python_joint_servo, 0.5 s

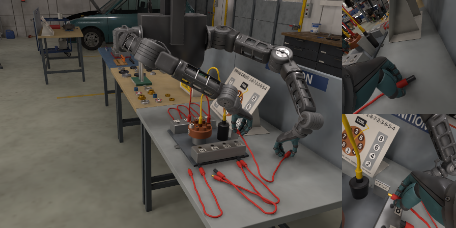R joints 91 -10 -120 68 -39 37 134, 411 224 924, -17 -3 -98, -14 99 0, 10, tips 16 33 124, 21 58 126, 4 59 125, -13 53 122. L joints 75 49 -110 58 -66 84 43, 477 451 818, 2 21 -98, 79 59 14, 28, tips 15 -25 125, 21 -69 126, 4 -68 125, -12 -69 122. Torso joints 405. Base. Camera 1500 -335 1500, -90 20 -39, 21 98 2
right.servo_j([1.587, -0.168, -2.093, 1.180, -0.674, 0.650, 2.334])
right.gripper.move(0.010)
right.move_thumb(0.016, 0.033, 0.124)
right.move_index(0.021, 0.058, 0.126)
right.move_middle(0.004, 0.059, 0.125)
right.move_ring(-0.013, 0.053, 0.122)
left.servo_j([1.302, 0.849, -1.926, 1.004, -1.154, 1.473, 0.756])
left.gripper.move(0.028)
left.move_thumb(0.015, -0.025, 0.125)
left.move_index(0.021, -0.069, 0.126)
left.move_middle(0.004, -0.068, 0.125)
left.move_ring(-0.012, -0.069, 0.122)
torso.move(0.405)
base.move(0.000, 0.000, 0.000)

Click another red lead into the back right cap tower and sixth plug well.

right.servo_j([1.588, -0.167, -2.093, 1.181, -0.674, 0.649, 2.334])
right.gripper.move(0.000)
right.move_thumb(0.017, 0.050, 0.119)
right.move_index(0.020, 0.047, 0.122)
right.move_middle(0.004, 0.054, 0.123)
right.move_ring(-0.013, 0.052, 0.121)
left.servo_j([1.297, 0.846, -1.927, 1.001, -1.156, 1.468, 0.756])
left.gripper.move(0.017)
left.move_thumb(0.015, -0.031, 0.125)
left.move_index(0.021, -0.063, 0.126)
left.move_middle(0.004, -0.063, 0.125)
left.move_ring(-0.012, -0.064, 0.122)
